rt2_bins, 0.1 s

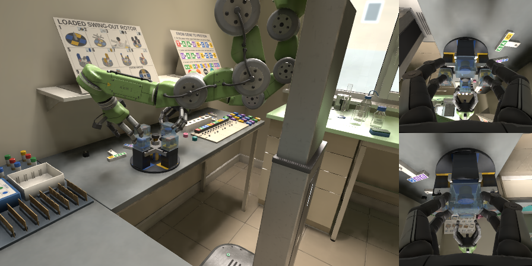R 452 29 147, 0 65 -76, -100 0 0, 52, tips 18 -34 146, 18 35 146, -18 35 146, -18 -34 146. L 448 264 172, 0 -51 -86, 100 -1 1, 77, tips 18 47 146, 18 -46 146, -18 -47 147, -18 47 146. Base. Camera -255 838 527, 52 -78 -35, -82 -58 7

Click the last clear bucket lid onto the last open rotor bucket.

0 128 128 126 128 128 128 179 128 128 128 128 128 128 128 128 128 128 128 128 128 128 128 128 128 128 97 128 128 128 128 128 128 128 128 128 128 128 128 128 128 128
